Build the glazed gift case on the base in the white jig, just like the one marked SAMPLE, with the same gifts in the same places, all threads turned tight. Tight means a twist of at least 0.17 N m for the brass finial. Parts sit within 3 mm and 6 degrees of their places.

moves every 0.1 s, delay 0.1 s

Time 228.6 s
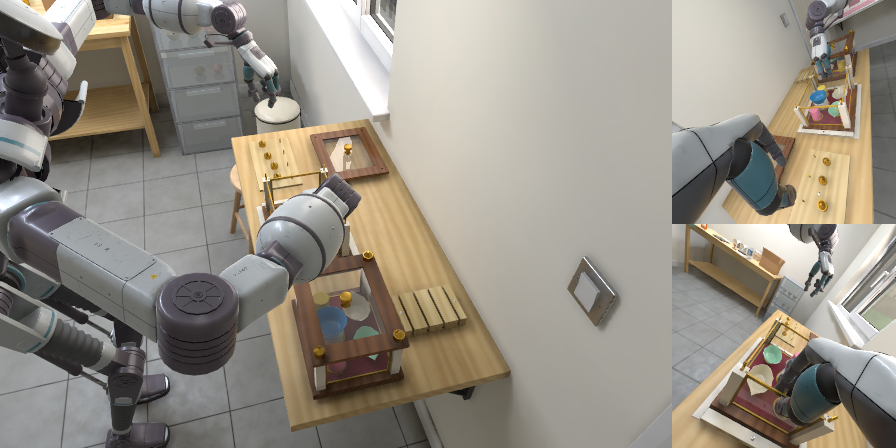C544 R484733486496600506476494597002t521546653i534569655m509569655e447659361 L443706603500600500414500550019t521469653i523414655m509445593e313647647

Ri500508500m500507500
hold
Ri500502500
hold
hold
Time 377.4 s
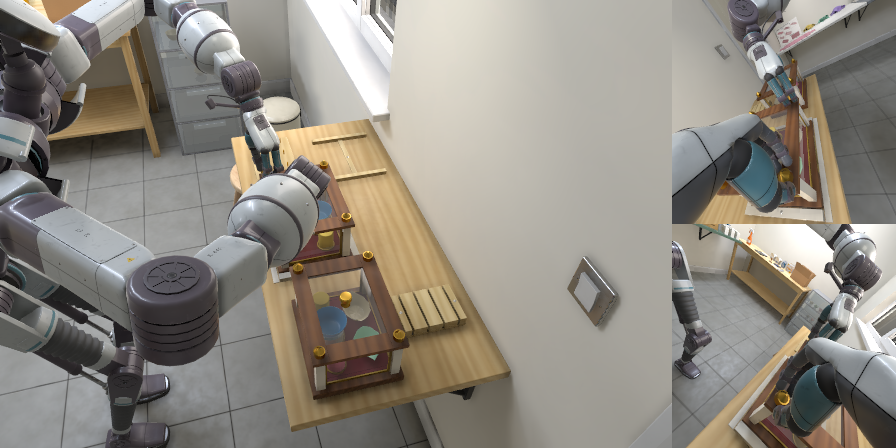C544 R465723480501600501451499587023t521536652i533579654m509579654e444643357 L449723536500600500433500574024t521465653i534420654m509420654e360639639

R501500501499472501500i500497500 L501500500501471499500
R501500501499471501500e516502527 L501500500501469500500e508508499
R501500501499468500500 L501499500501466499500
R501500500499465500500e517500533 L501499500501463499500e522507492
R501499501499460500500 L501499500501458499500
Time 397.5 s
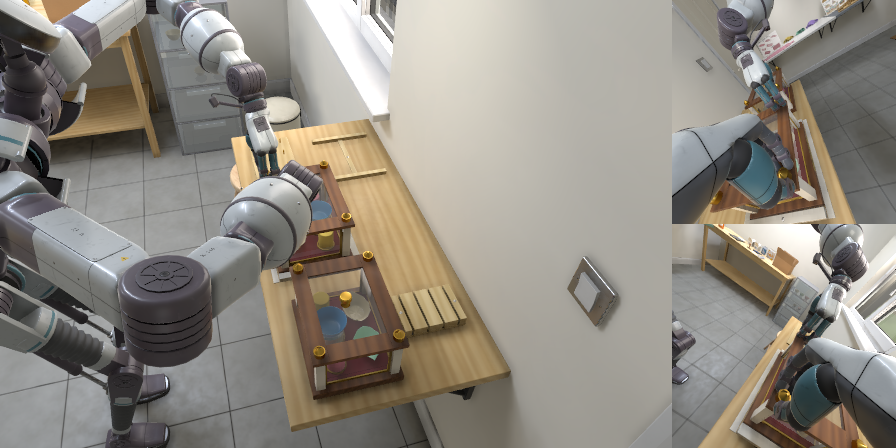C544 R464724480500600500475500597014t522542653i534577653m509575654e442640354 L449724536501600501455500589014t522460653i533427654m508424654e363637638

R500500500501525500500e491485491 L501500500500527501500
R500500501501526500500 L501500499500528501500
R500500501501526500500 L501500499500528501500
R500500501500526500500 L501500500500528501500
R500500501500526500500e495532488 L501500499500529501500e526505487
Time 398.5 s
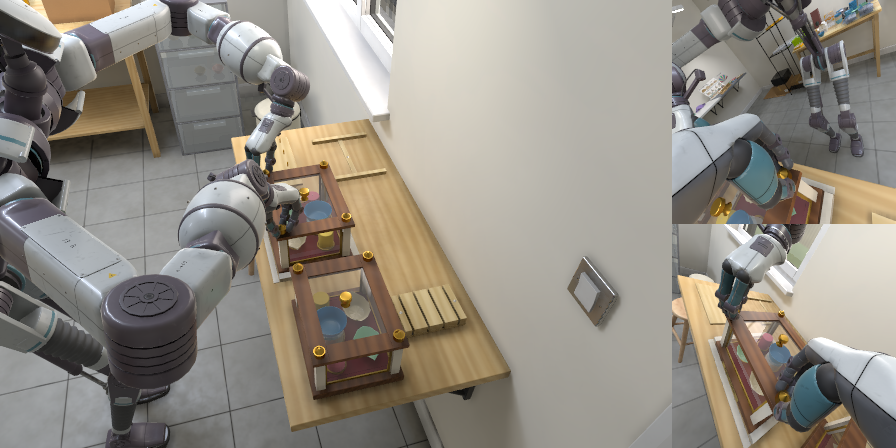C544 R464724480499600500570501571014t521540653i533576653m509575654e437644348 L449724537501600499559500581015t522460653i533427654m509424654e384649628

R502500501500543499500e524507533 L500500498502546500500e538497471
R502500501499546499500 L500500498502549500500t498487496e538488468
R502500501499545499500 L500500498502548501500e534487469
R502500500498537499500 L500500498502539501500
R502500500498527499500 L500500497502528501500e517495483
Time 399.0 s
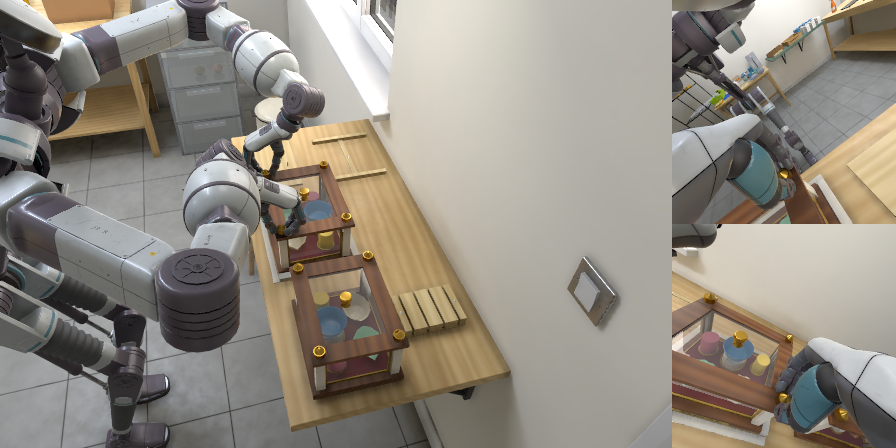C544 R464725480500600501600500501015t520539653i533575653m509574654e449648364 L449724537501600499599499510015t523461653i533427654m509425654e401646614

R501500500498515499500 L499500497501515500500
R502500500498506500500t504514496i500498500 L499500498501506500500
hold
Lt497487496
R502500499499499500500t503511497i500499500 L499500498501499500500t497490498i500503499m500504499
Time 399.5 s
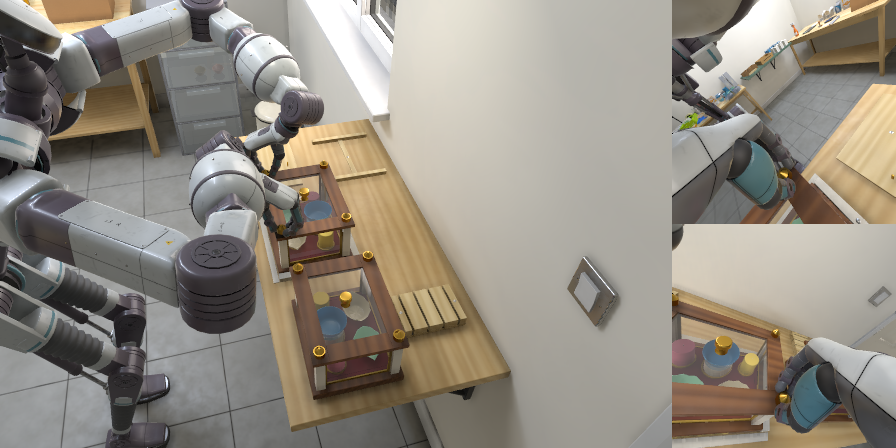C544 R464724480500600500598500481015t519539653i533574653m509574654e454650373 L450724536500600499600499491015t523461653i533427654m509425654e406645609

R502500499499497500500t501504499m500499500e499496498 L499500498501497500500t499497499i500501499m500501499
R502500499499494500500t499500500i500501500m500501500e497496494 L499499498501493500500t500501500i500499500m500499500
R501499499499486500500t499500500 L499498498500485500500
R501498499499477500500t500500499i500502500m500502500 L499498499500476500500i500499500m500499500
R500499498500466501500t500500499i500502500e479494462 L499499501500465500500t500500499i500499500m500499500e480505519
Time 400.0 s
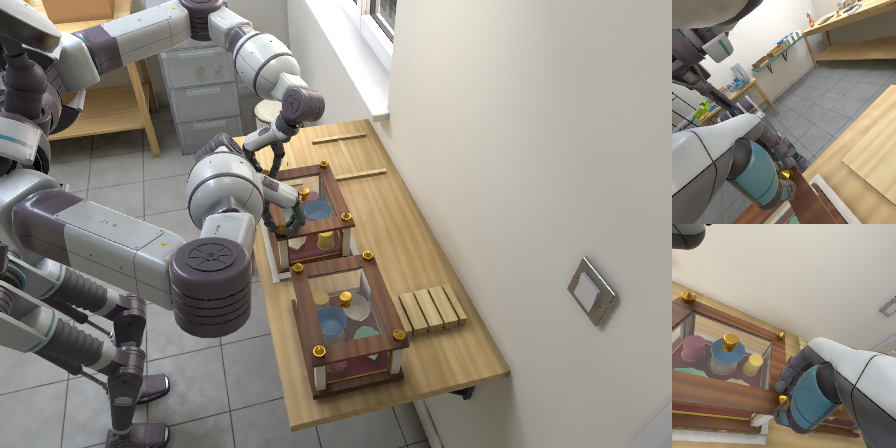C544 R465724480501600499600499497019t519536654i533575653m509575654e452649370 L449724536501600500600499507018t523463653i534425655m509424654e404645611

R500499498500457501500t500500499i500503500m500503500 L499499501500456500500t500502500i500497500m500497500
R500499498500454500500i500501500m500502500e470494455 L499499501500452500500e467502529
R500500498501455500500i500499500 L499500501499452500500i499498500
R500500498501459501500 L500499501499456500500e463500527
R500501498501463501500i500499500m500501500e486486485 L499500501499461500500
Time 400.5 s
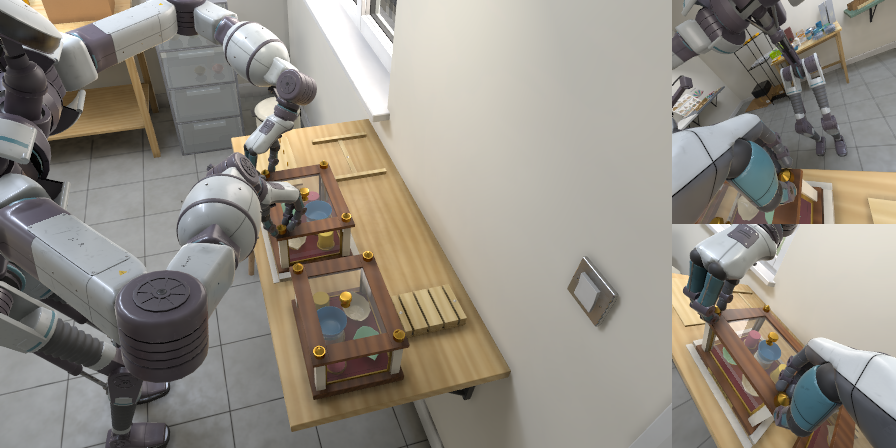C544 R465724480501600499574500567021t519536653i533577653m509578654e440645351 L449724536500600501563499577024t522465653i533422654m509421654e390647623

R501500499501466501500t501500500i500501500m500502500 L500499501499465500500t500499500i500498500e468498520
R501500499501469501500 L500500501498468499500
R502500499500471501500 L500499500499469499500e472494515
R501501499500472501500 L499500500499470499500t499499500
R501500499500473501500e505497507 L499499500499471499500
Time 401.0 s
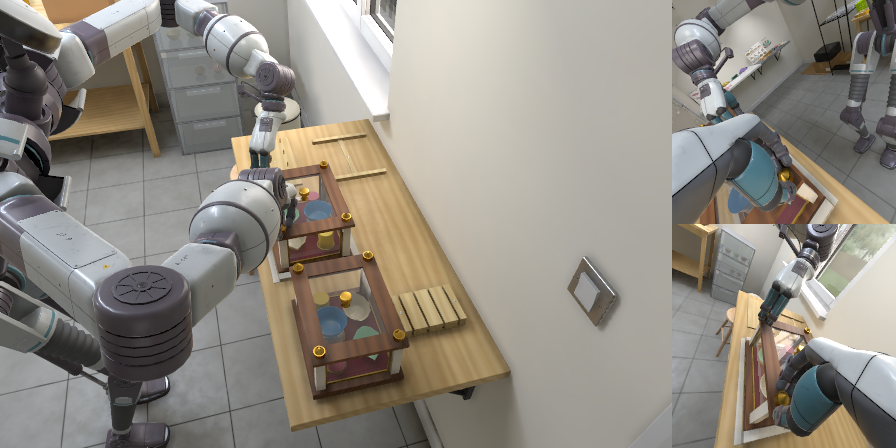C544 R464724480501600499524500597023t520536653i534578654m509580654e436639348 L449724536499600501506499600024t522465653i533420654m509421654e375645633

R501500499500473501500 L499500501499471499500
R501500500500472501500i500500501 L499500500500471499500m500499500
R500502500500472501500e511512512 L499501500500471500500e484486505
R501500500500473501500 L500499500500472500500
R500500500499474501500 L500499500500473499500
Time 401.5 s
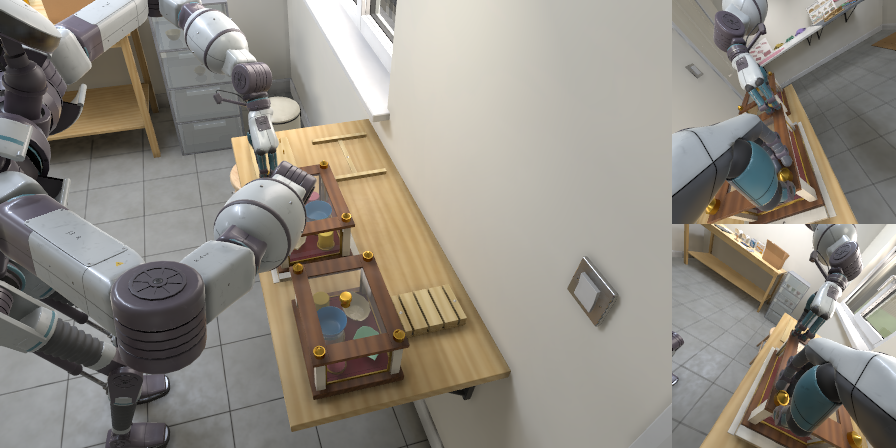C544 R465723480501600501474500597023t520536653i534579655m509580654e440641352 L449724536499600500454499589024t521464653i533420655m509420654e364639637

R500500500499474501500 L499499499500473499500
R500500500500474501500i500499499e514506520 L499500499500473499500e493503502
R500501500500473501500 L500500500500472499500
R500500501499473501500 L500500500500472499500
R500500501499472500500e516503528 L500500500501471500500
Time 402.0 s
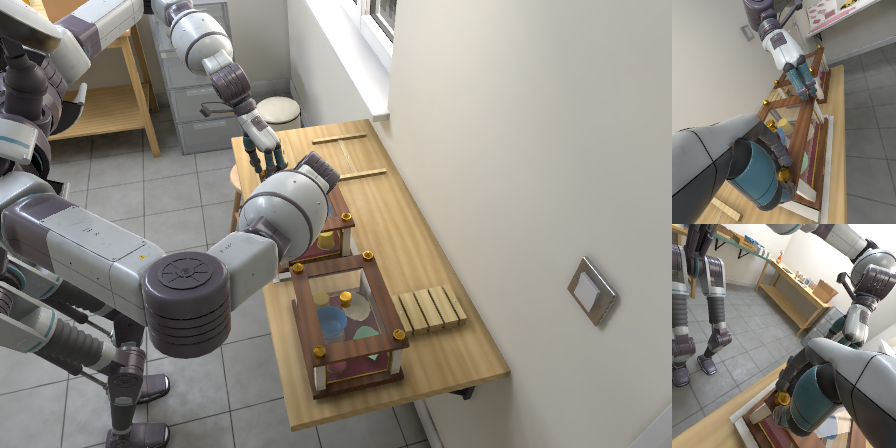C544 R465723480501600502432499573023t520536653i534579654m509580654e446646360 L449723536500600499416500555024t521464653i533420655m509420654e360638639

R500500501499468500500 L501500500501466500500
R500500500499464500500e518500535 L501500500501462499500e521508492
R500501500499460501500 L501500499501458499500
R501500501499456501500e518498543 L501499499501453499500e545504479
R500501501498453500500 L501500499502451500500
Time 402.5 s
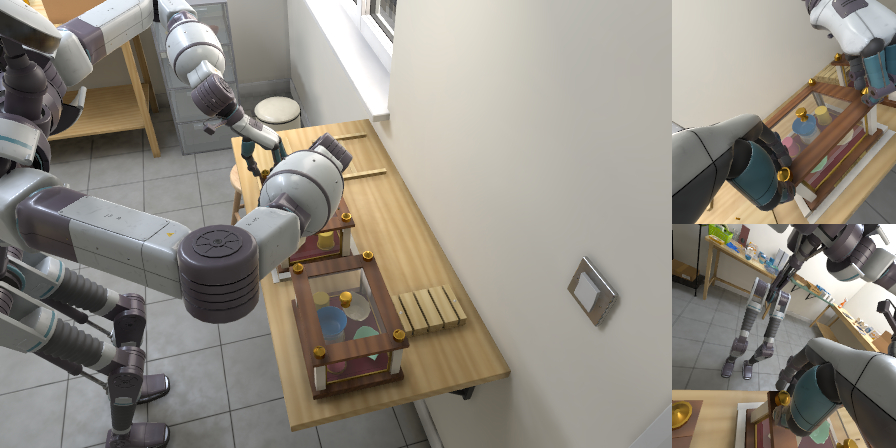C544 R465723480500600502402500518023t520536653i534578654m509580654e455647376 L449723536500600498401500489024t521464653i533420655m509420654e368642636

R500500501498452500500i500501500e514495542 L502500500502450500500e557504466
R500501501498458500500 L501501500502457500500
R500501501499468500500e507495525 L500501499503468500500
R498502500499480500500 L499501499503480501500
R499500500
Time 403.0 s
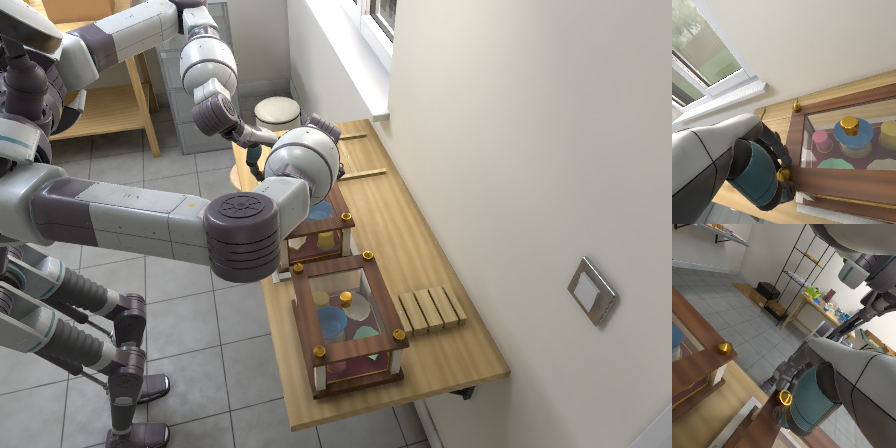C544 R465724480499600502414500448023t520536653i534579654m509580654e461646393 L450724536501600498434500425024t521464653i533420655m509420654e391646622

Rt501500500 L500500500501498500500
hold
Rt501499501i500502501 Lt500499500
Rt501503501i500499501m500496500 Lt500496500i501503500m500503500
R500500500500501500500t500504500i500497500m500495500 L501500500501501500500t500494500i501505500m500504500
R500500500500502500500t500506500i500495500m500495500 Lm500504500
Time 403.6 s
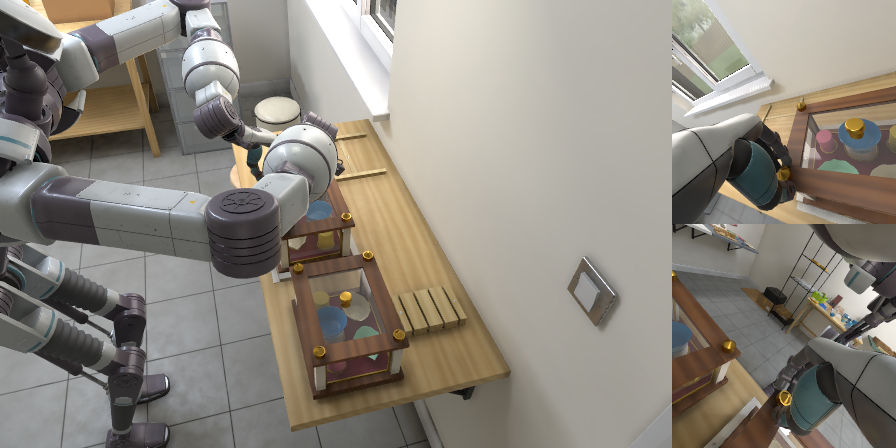C544 R465724480499600501416500445024t521536653i534580655m509580654e461645395 L449724536501600499437500422022t522463653i533421655m509420654e394647620

R500500500500503500500t500506500i500495500m500501500 L500500500500502500500t500500499i500505500m500504500
R500501500500503500500t501500500i500495500 L500500500500503500500t500500499i500505500m500499500
R500501500500504500500i500495500 L500500500500504500500t500497499i499500500m500501500e497495502
R500501500500509500500t500505498i499498499m500496499 L500500500500509500500t501491498i499502499m500502499e492494506
R500500499500517500500t501511497i499497498m500494498 L500500500500517500500t501487497i499503498m500505498
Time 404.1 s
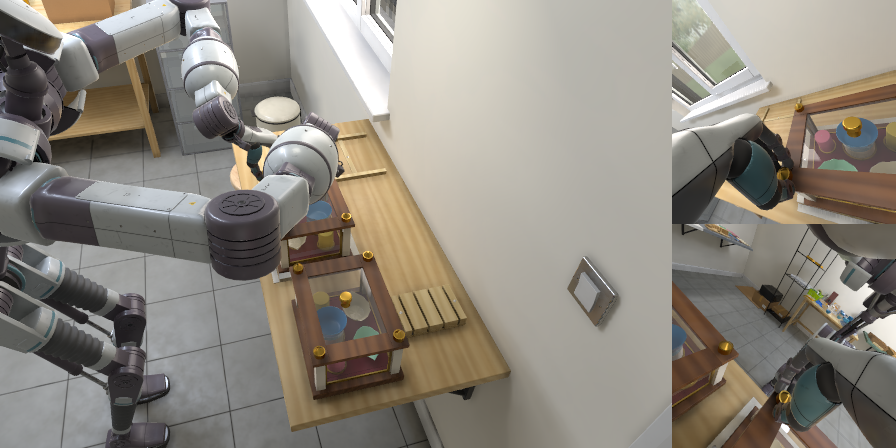C544 R465724480500600501414500450018t521539654i534574655m509579655e461646394 L450724536501600500434501425017t521462653i534426655m509422655e393646621

R500501500500528500500t500512497e495504481 L499500500499529500500t501489498
R500500500501539500500t502513497i499496499m499495498 L499500501499541500500t500489497e456492528
R499500500501544500500i499495499m499494498 L499500501499547500500t500488497i499505499m500505498
R499500500501545500500t501513496i499493498m499493497e485503460 L499499500499548499500t500486496m500506498e448496527
R500500500501543501500t501515496m500493497 L500500501498546499500t501486496i499506498
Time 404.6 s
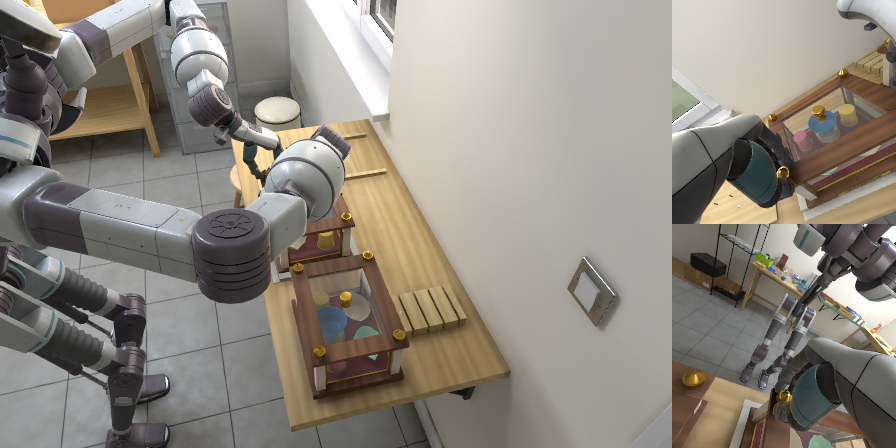C544 R465724480501600500400501504014t522541653i534574655m509578654e457647382 L449724536500600501403500474015t522459653i534425654m509423654e377643631

R500500500502538501500e483499463 L500500501498542500500m500507497
R500500500502535500500 L500500501498538500500
R500500500502531500500t500515496i498494498 L500500500498534500500e485489504
R501500501501527500500 L500499500498529500500e494480500
R501500501501525500500 L501500500498527500500
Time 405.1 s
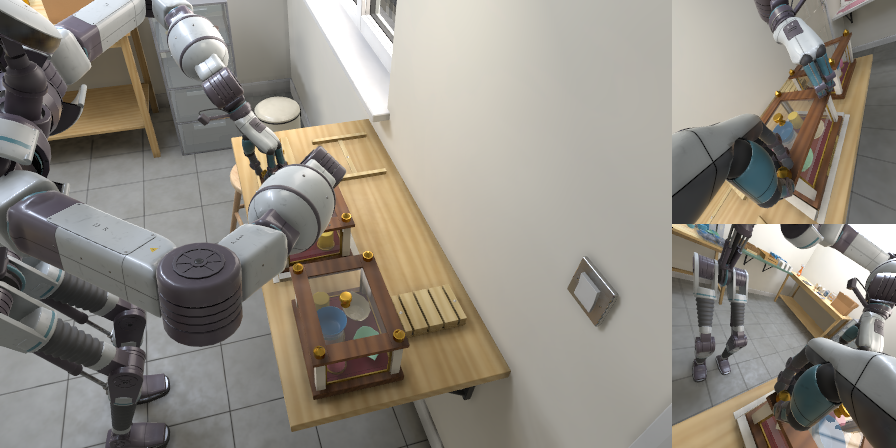C544 R464724480500600500426500567014t522541653i534574654m509577654e449646364 L449724536500600501412500547014t521459653i534426654m509423654e361639638

R500501500501524500500e487497479 L500500500499526500500
R501500501501524499500 L501499501500525500500e507489496
R501500501501524499500 L501500501500525501500e510494496
R501500500501524499500 L501500500499525501500
R501500500501524499500e489490487 L501500499499526501500
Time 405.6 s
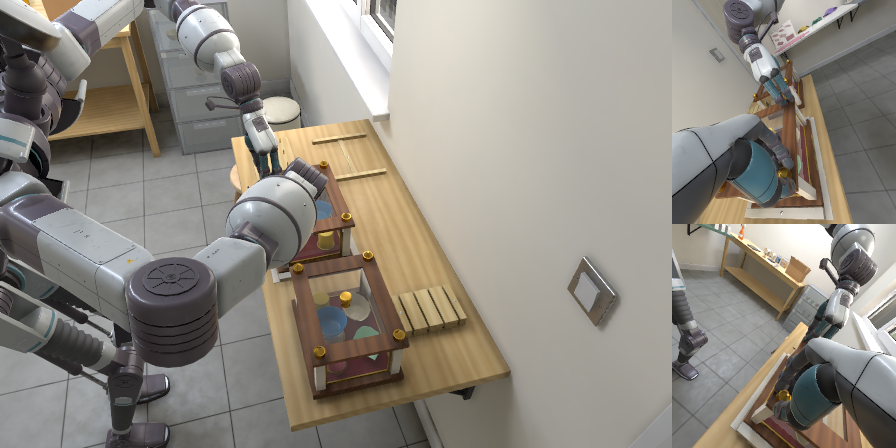C544 R464724480500600500464500593014t522541653i534575654m509576654e442643355 L449724536501600501444500583014t522459653i534426654m509423654e363632637

R502500501501524500500 L501499500499527501500
R502500501501525500500 L501500499500528501500
R501501500501526499500e493485495 L501500499500529501500e521513492
R501500501500527499500e494494494 L501500499500529501500t499485496
R501500501500527499500e495513492 L501500499500529501500
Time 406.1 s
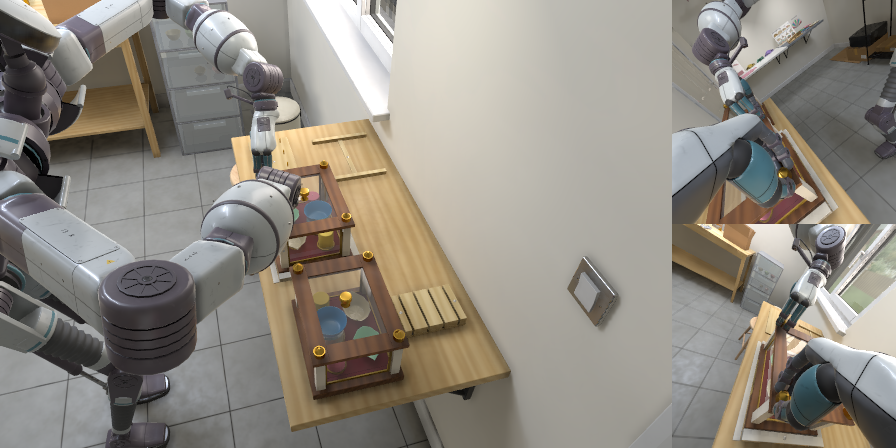C544 R464724480500600500510500599013t522541654i534575654m509576654e437637349 L449724536501600500492500600014t523460653i534427654m509424654e370640635

R502501500500526499500t499515495i499493498m500496499 L501500499500529501500
R502501500500527499500 L501500498501529501500e526505486
R502501500500530499500 L500500498501532501500e529502483
R503501500500533499500 L500500498501536501500
R503500500500537499500 L501500498501539501500e535500476
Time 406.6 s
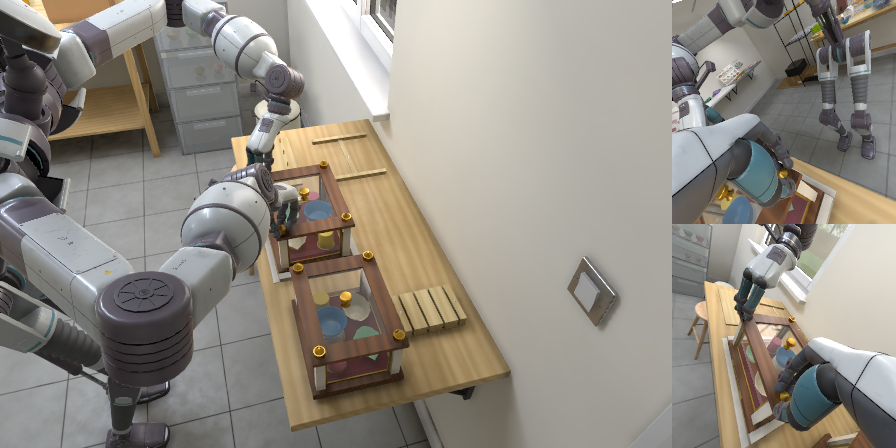C544 R464725480499600500558501581014t520541653i534573654m509576654e437642347 L449724537501600499545500589014t523460654i534427654m509424654e383643628

R503500500499541499500 L501500498501543501500
R503500500499544499500e527507537 L500500498501547501500e537498469
R503500500499546499500 L500500498501549501500t498485495i499504499e535494469
R503500500498543498500 L500500498502546500500
R503500499498535499500e524504543 L499500498502537500500e521495477
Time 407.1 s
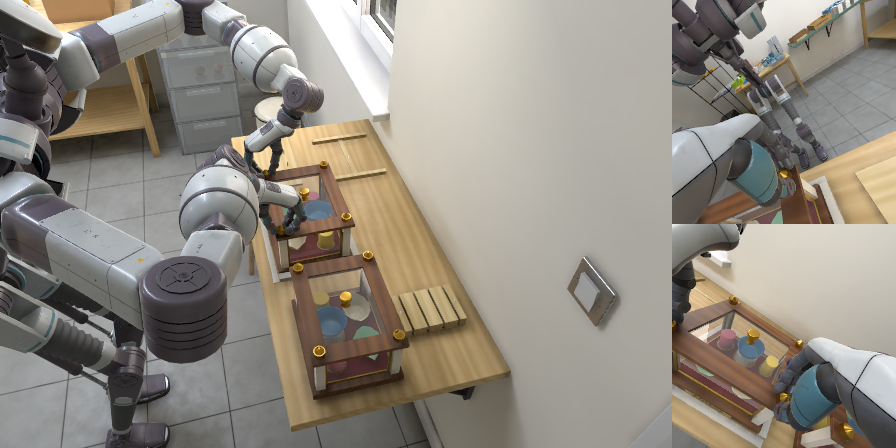C544 R464725480499600501598501519014t520540653i534573654m509576654e447647361 L449724537501600498596500529014t523460654i534427654m509424654e400643615

R502500499498524499500 L499500498502524501500
R502500499498512499500 L499500498502512501500
Rt503516495
hold
hold
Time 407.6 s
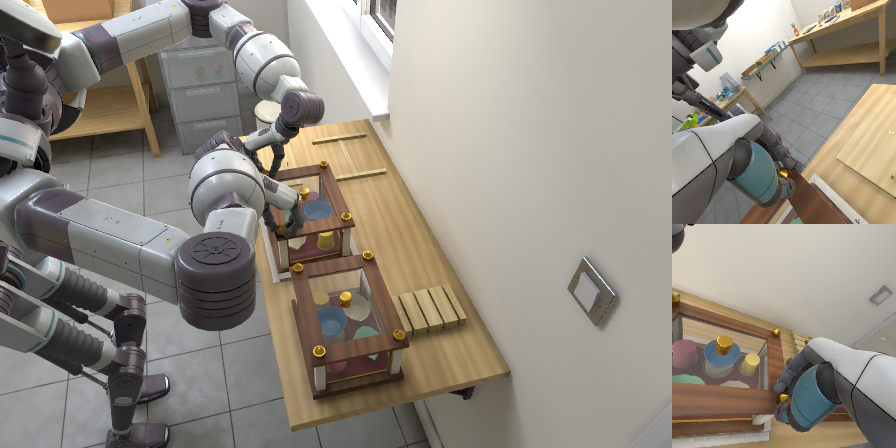C544 R464725481500600501598500481014t520540653i534572654m509576654e454648373 L450724536500600499600500491014t523460653i534427654m509424654e406642608

R502500498498497500500t501510498i499497499m500498499 L498500498501497500500t498491497i499502499m500503499
R502499498499493500500t500502500i500499500m500499500 L498499498501492500500t500498500i500501500m500501500
R502498498499486500500t499500500i500501500m500501500 L498498498500485500500t500501500i500499500m500499500
R502498498499477500500t499500500e487495475 L498498498500477500500e489501511
R501499498499466500500t499500499i500501500m500502500 L499498500500465500500i500499500m500499500
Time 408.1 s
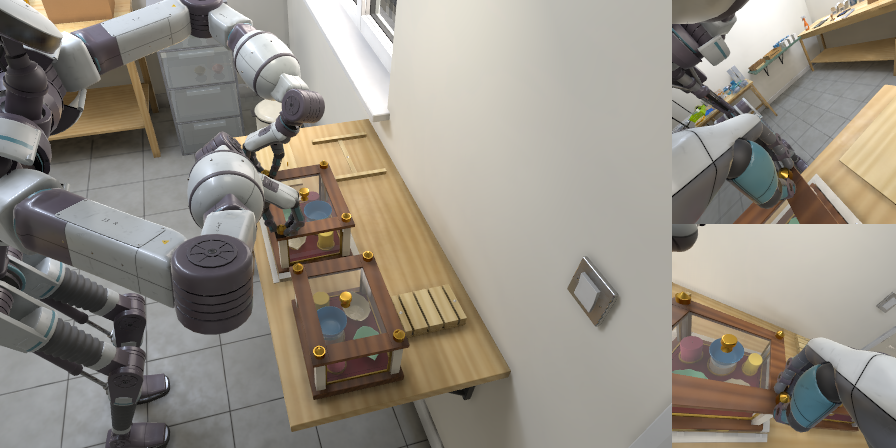C544 R464724480500600500600500492016t521538654i534573654m509576654e452648370 L449724536501600500600499503017t523462654i534426654m509423654e405642610

R500499498500457500500t499500499i500502500m500502500e473494455 L499498501500455500500t500500499i500499500m500498500e472503525
R500500498500454500500t499498499i500504500m500504500 L499500501500452500500t500502500i500497500m500497500
R501499498501455500500i500504500m500502500e473494463 L499499501499453500500i500497500m500498500e464502529
R501501498501459500500t500498500 L499500501498457500500t501501500m500499500
R502500498501464500500t501499500i500502500e486488483 L500499501499462500500m500501500e466499523
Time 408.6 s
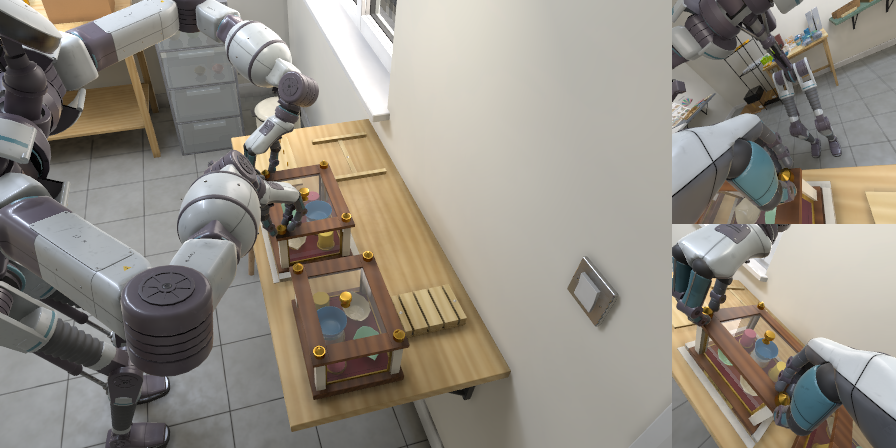C544 R464724480500600498579501561023t520535653i534577654m509580654e440644352 L449724536500600501570499572023t522465654i534423654m509420654e391643622

R501500498501467501500t501500500i500502500e491483491 L500500501499465500500t500500499i500499500m500500501
R502500498501469501500t501501500 L500500501499467499500i500498500
R502501499500471500500t501501500 L498501500499470499500t499499500m500499500e470496517
R502501499500472500500m500501500 L499500500499471500500
R501500499500473501500i499500500e505495507 L499499500499471500500e476491511
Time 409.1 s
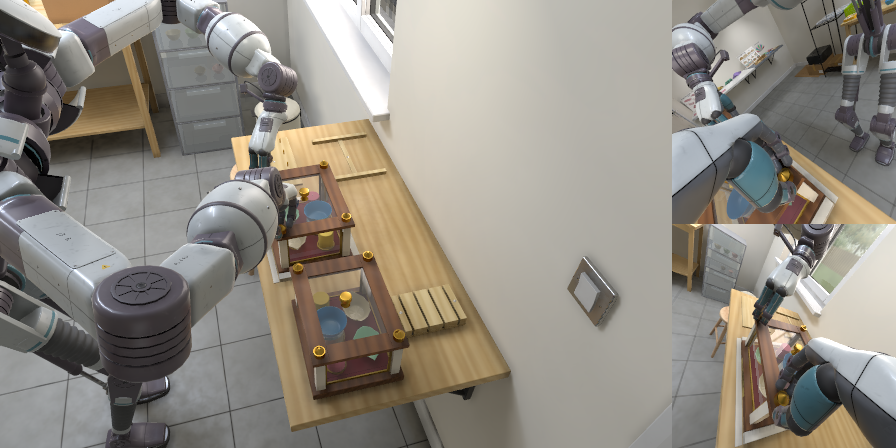C544 R464724480501600500530500595024t521535653i534580654m509580654e436638348 L449724536500600501513499599024t522465653i534420654m509420655e376641632

R501500499500473501500 L499499500499471499500
R501501500500472501500 L499500500500471499500
R500502500499472501500e511512512 L499501500500471500500e485482505
R501501500499473500500 L500500500500472499500
R501501500499475500500 L499499500500474499500
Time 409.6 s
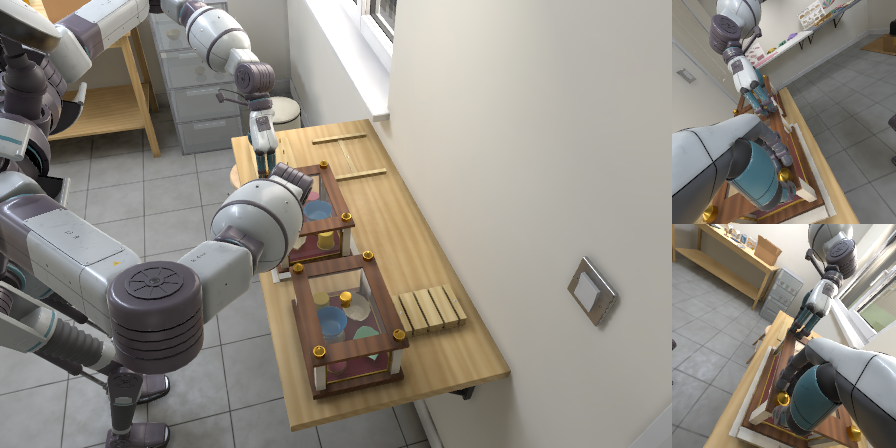C544 R464723480501600501480499598024t521535653i533580654m509581654e440640352 L449724536499600500460499592024t522464653i534420654m509420654e366634636

R500501500499476501500e512507516 L498499500500475499500e489500504
R500500500499475501500 L499500500500475500500e490513507
R500500501499474500500e514504521 L500501500500474500500
R500502500499474501500 L500501500500473499500
R502498500500474500500 L501498499501472499500
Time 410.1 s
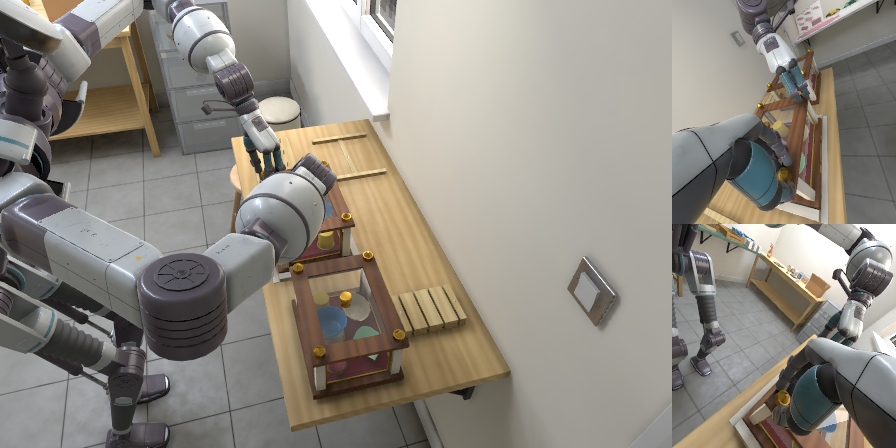C544 R464724480501600501438500579025t521535653i533580654m509581654e446645360 L449724536499600500422499562024t522464653i534420654m509420654e362634638

R500502499499470500500e516503528 L499502500501468500500
R501500500499465500500 L501499500501464499500
R500500501498462500500e518499537 L501500500501460499500
R500501501498458500500 L501500500501455499500
R501500500498454500500e517496544 L501500500501452500500e549504475
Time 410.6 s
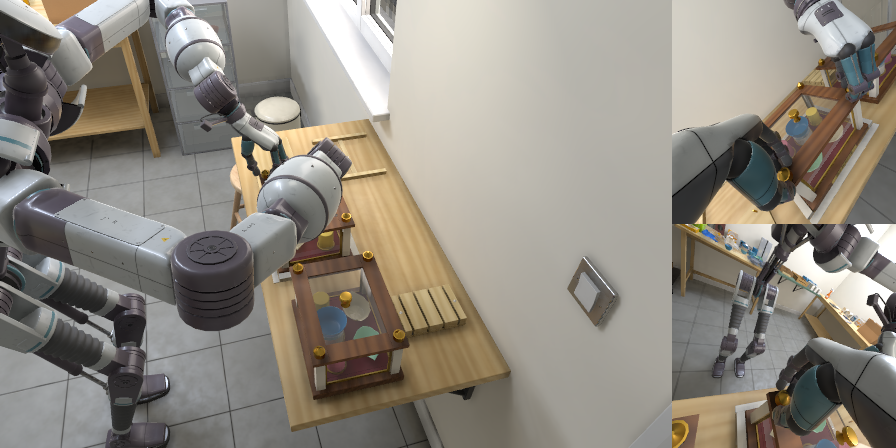C544 R465723480500600502405500531025t521535653i533580654m509581654e454647374 L449724536500600499400500505024t522464653i534420654m509420654e368640636

R500501500498452500500 L501501499502451500500
R501500501498455499500e512494538 L501500499503453500500e554503466
R500502501498464500500 L500501499503463501500
R500501500498475500500 L500501500502475501500
R499502500499487499500 L499502500502488501500
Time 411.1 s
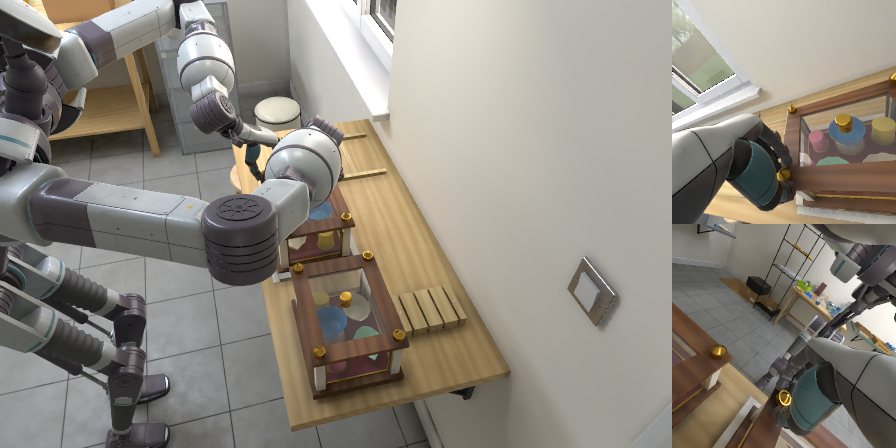C544 R465724480499600502411500455025t521535653i533580654m509581654e461645393 L450724536502600498429500429024t522464653i534420654m509420654e391643622

R500500500499496499500
Re501497504
L500500500501500500500
R500500500
hold
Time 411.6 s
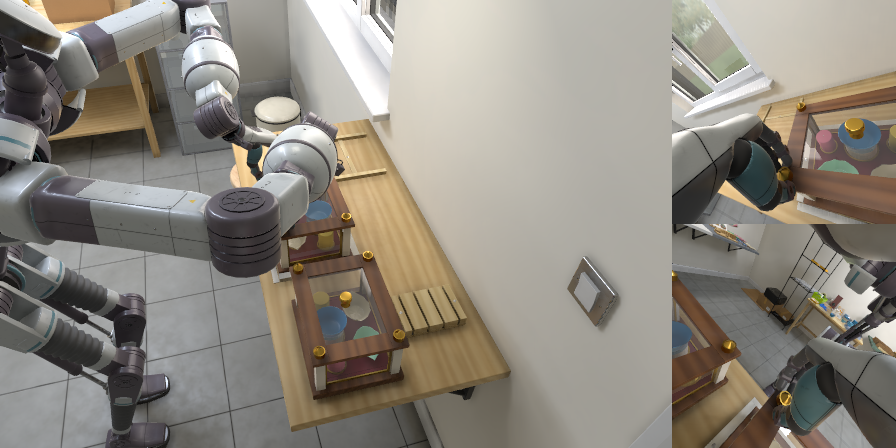C544 R465724480499600500416500445024t521535653i533580654m509581654e461645395 L450724536501600500437501422024t522464653i534420654m509420654e394644620

Rt500502500i500498500m500498500 Lt499497500i500502500m500502500
R500500500500501500500t500505500i500496500m500496500 Lt499495500i500504500m500504500
R500500500500502500500i500496500m500496500 L500501500500501500500t500495500m500504500
R500500500500502500500t500504500i500496500m500495500 L500501500500502500500t500499500i500504500m500504500e499495501
R500500500500503500500t500499500i500496500m500501500 L500500500500503500500i500504500m500499500e498496501
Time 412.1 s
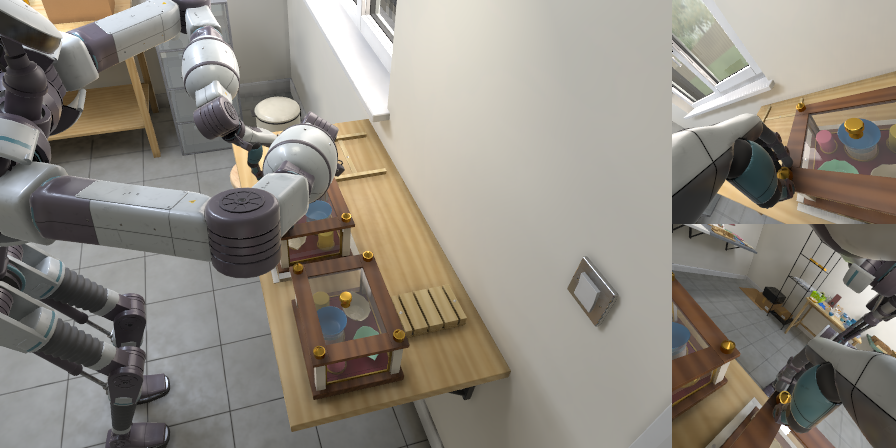C544 R465724480499600500415500447018t521538653i533576654m509578655e461645395 L450724536501600500436501423018t521461654i534423654m509423654e394644620

R500501500500504500500i500498500m500501500 L500500500500503500500t500501499i500504500m500499500e497500502
R500501500500507500500t500506499m500497499 L500500500500506500500t500498499i499500500m500501500e494499505
R500501500500514500500t501511497i499497498m499494498 L500501500500514500500t500492498i499501499m500505499
R500501500500523500500t501513497i499496498m499494498e496503484 L500500500500524500500t501491498i499502499
R500501500501534500500t502512496i499495498m499493497 L499500500499536500500t500491498e461493527
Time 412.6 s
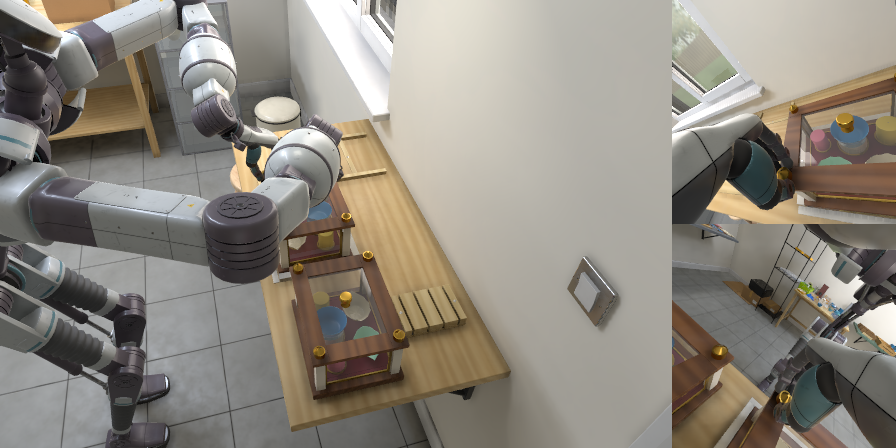C544 R465724480500600500408500462016t521540653i533575654m509577655e461645393 L450724536501600501424501434016t522461653i534425654m509423655e392643622

R500500500501542500500t502513496i499494498 L499500501499545500500t500490498i499504499
R500500500501545500500i499493498m500493497e486503460 L499499501499548500500t500489498m499505498e447496529
R500500500501544501500 L499500501499547500500t500488497i499505499m499506498
R500500500502541501500t500512497e483500461 L500500501498543499500t500487496i499506498m499507497e459494518
R500500500502537500500 L500500502498540499500t500487496
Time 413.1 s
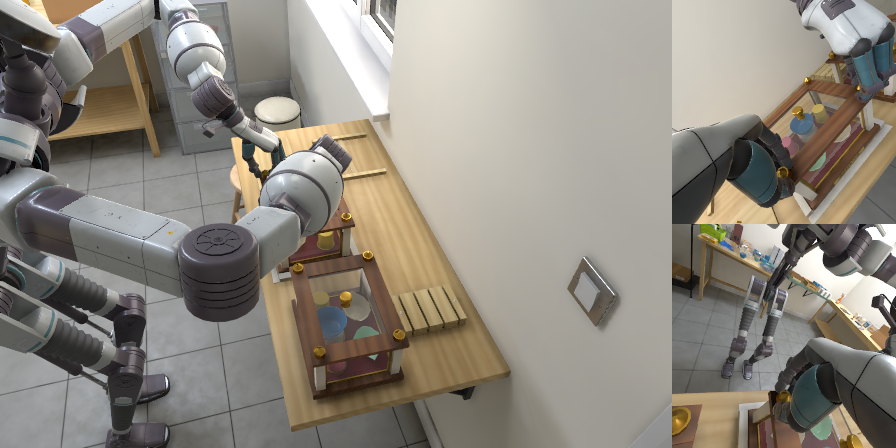C544 R465724480500600499407500537014t522541653i534575654m509577654e455647376 L449724536500600502400500510015t522459653i533426655m509423655e370640635

R500500500501533500500i499494498 L500500502498536500500
R501500501501528500500t500510497i499495499m500494498e485497473 L501500501498530500500m500507497
R501500501502525500500t500509498i499496499m500495499 L501500501498527500500e498481498
R501500500502524500500t499510497i499495499m500495498 L501500501499526501500
R501500500501523499500t499512496i498494498m500494498 L502500501499525501500
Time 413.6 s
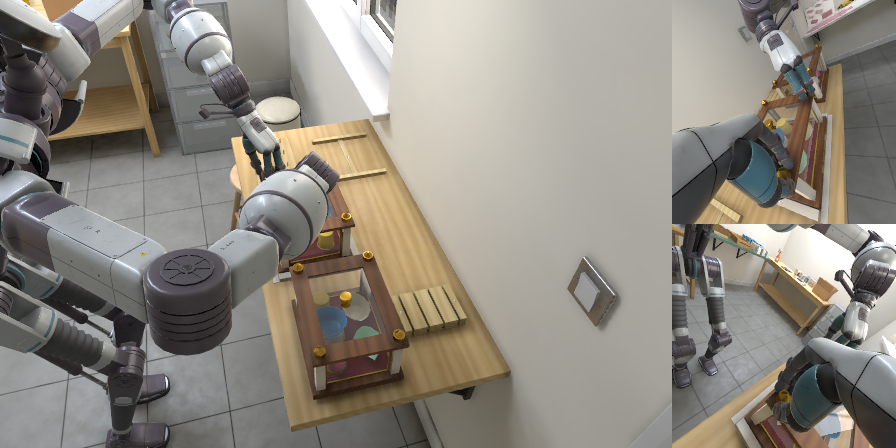C544 R464724480500600500441500580015t523540653i534575654m509576654e447645361 L449724536501600501424500564014t522459653i533426654m508423654e362634638

R501501501501523499500t499513496e489492485 L502499501499524500500e505505500
R501500501501523500500 L502499500499524500500e502523503
R502500501501523500500 L502499500499525500500e505535502
R502500501500524499500 L502500500499526500500t498487496e508532500
R502500500500525499500 L501500499500527500500
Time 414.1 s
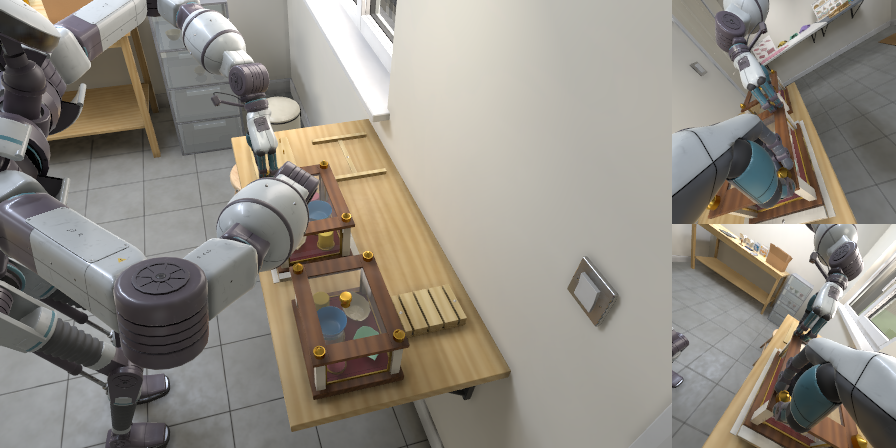C544 R464724480499600500480500598014t522540653i534575654m509576654e441640353 L449725536501600500460500592014t523460653i533427654m508424654e363639638

R502500500501525499500 L501499499500528501500
R502500500501525499500 L502499499500528501500
R502500500500526499500e495500493 L502500499500528501500e522507490
R502500500500526499500e495514491 L502500498500528501500
R502501500500527499500 L502499498500529501500e527504486
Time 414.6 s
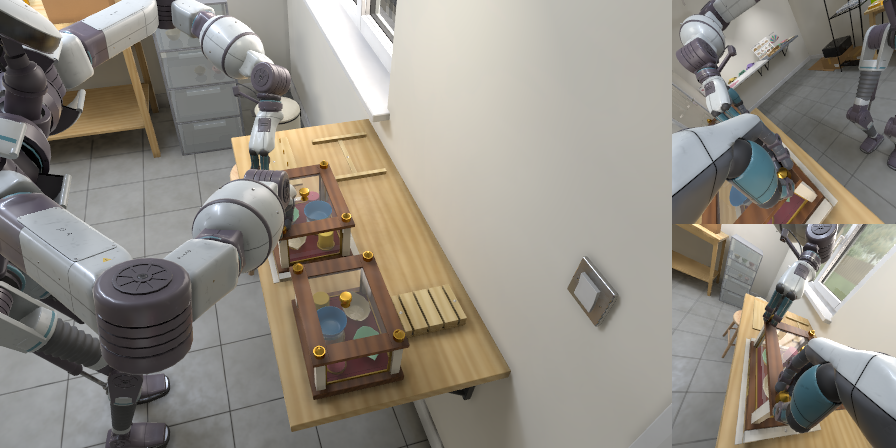C544 R464724480500600500528500596014t522540653i533575654m509575654e437636349 L449724537501600500510500599014t522460653i533427654m509424654e372647635

R502501500500528499500 L501500498500531501500
R502501500500531499500 L501500498500534501500e533501480
R502500500500534499500 L501500498501536501500
R502500500500538499500 L501500498501540500500e536499475
R502500500500542499500 L501500497501545500500
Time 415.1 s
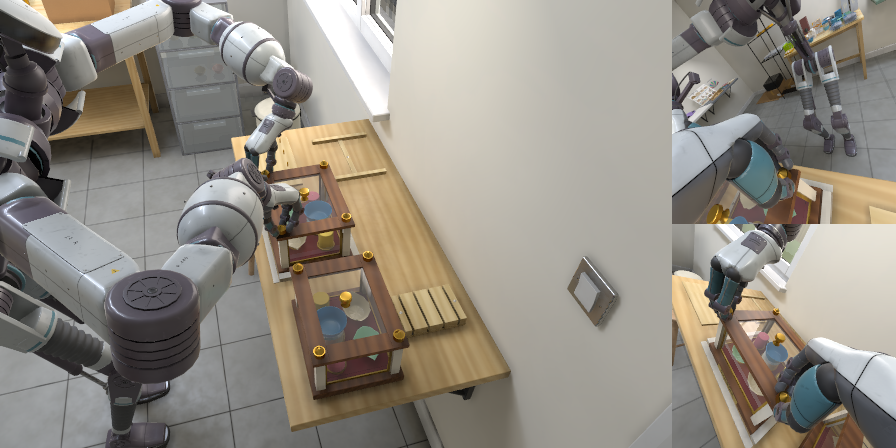C544 R464725480499600500576500565014t521540653i533574654m509575654e438643349 L449724537501600500566500576014t522460653i533427654m509424654e386649626

R502500500499545499500e527505539 L501500497501548501500e540491468
R502500500499546499500 L501500497501549501500e536486468
R502500500498541499500 L500500497501544501500
R502500500498532499500 L499500497501533501500t497486496i500503499e520495480
R502500499498519499500 L499500497501520501500
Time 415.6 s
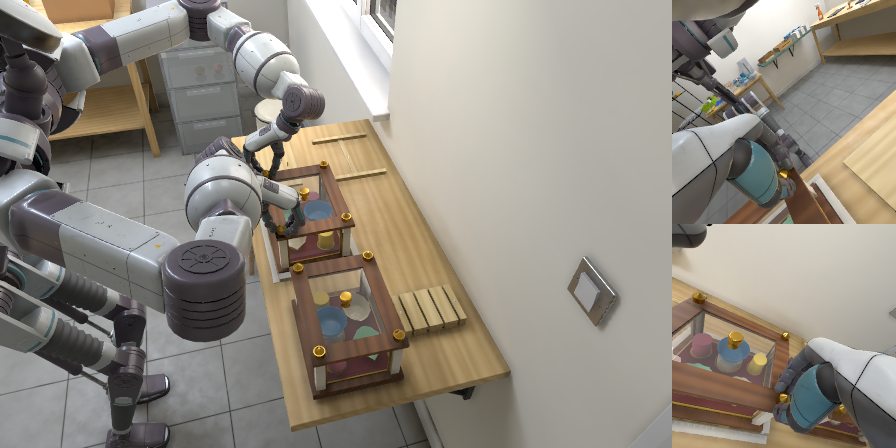C544 R464725480500600501600500493015t521539653i533574654m509575654e451647367 L450724537501600499600499503014t523460653i533427654m509424654e403646612

R502500499498508499500 L499500497501509501500
R501500499498502500500
hold
Rt500514496i500496499m500497498 Lt496487496
R502500498499498500500t500507498i500498499m500498499 L498500497500499500500t498494499i500501500m500503499
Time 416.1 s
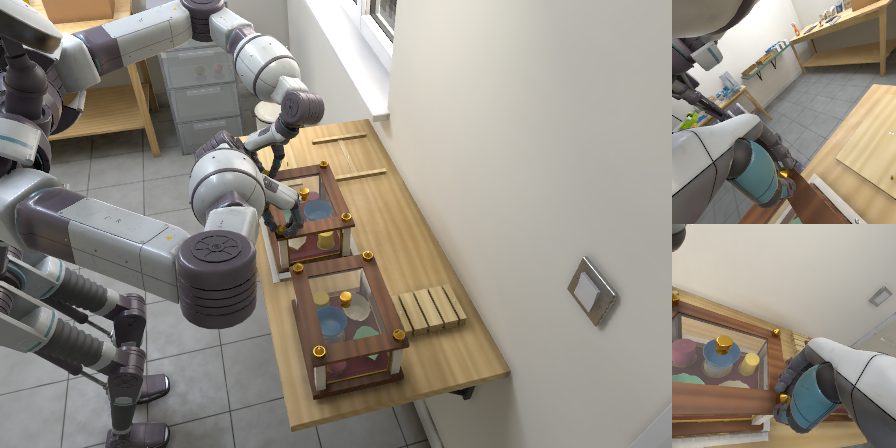C544 R464725480500600500598500482014t521539653i533573654m509575654e454648374 L450724537500600500600499491014t523460653i534427654m509424654e406645609

R502500498499496500500t500499500i499500500m500499500 L498500498500496500500t500501500i500499500m500501500
R501499498499489500500i499501500m500501500e494495489 L498499498500489501500m500499500
R501498498499480500500 L499498498500480501500i500499500
R500498499500469500500t500500499i500502500m500502500e481492466 L500498499500468500500t500499500i500499500m500498500e485503516
R499500498500457500500t500500499i500502500m500502500 L499499500500455500500t500501500i500499500m500498500e474504525
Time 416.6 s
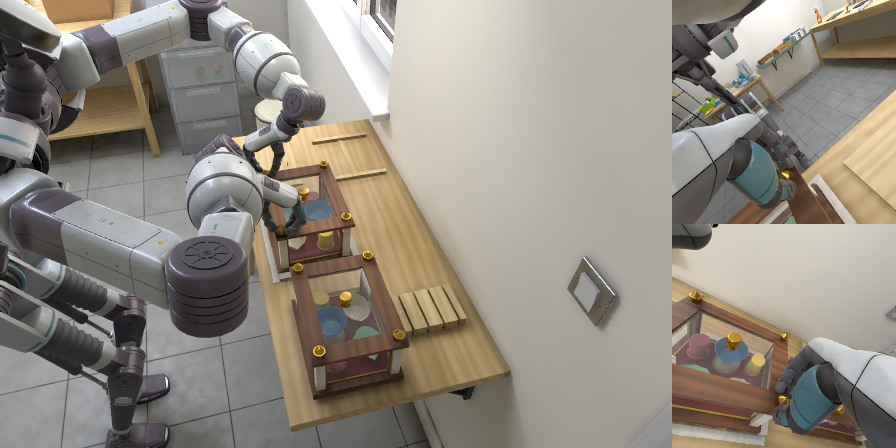C544 R465724480500600499600500503019t521536654i533574654m509576654e451646369 L449724536500600500599499514018t523463654i534425654m509423654e404645611

R500499498500452500500t500499499i500503500m500503500 L499499500499451500500t500502500i500497500m500497500
R500499498500454500500t499499500 L499498501499453500500t500502499m500498500e464502529
R500500498501458501500 L499500501499456500500
R501501498501463501500 L500499501498461500500e465497524
R501501499501467501500t500501500 L499501500498466500500i500499500
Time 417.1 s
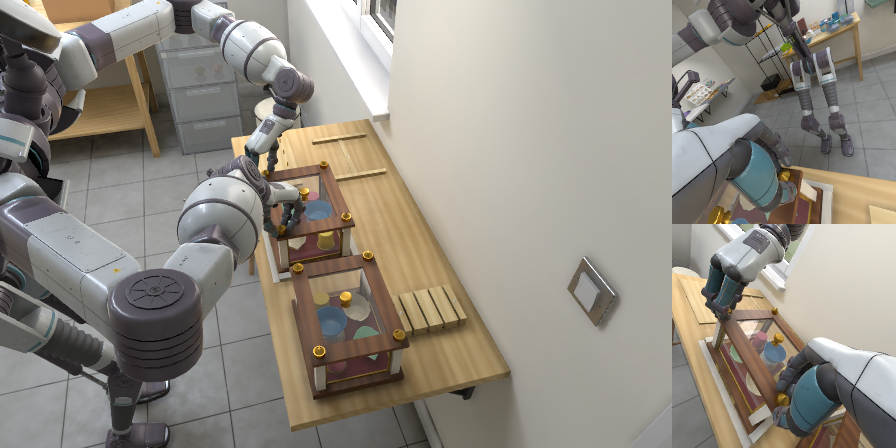C544 R464724480501600499567501574023t520534653i533578654m509579654e439643350 L449724536500600501555499583023t522465653i534422654m509420654e388646625

R501501499501470501500e496481498 L500499500499469499500t499499500i500498500
R501500499501471501500i501501500m500501500 L500500500499470499500
R501499499500472501500i501502500 L499499501499470499500e471494515
R501500499500472501500t501500500e504502505 L499499500499471499500
R501501500500472500500e505520503 L500498500499472499500
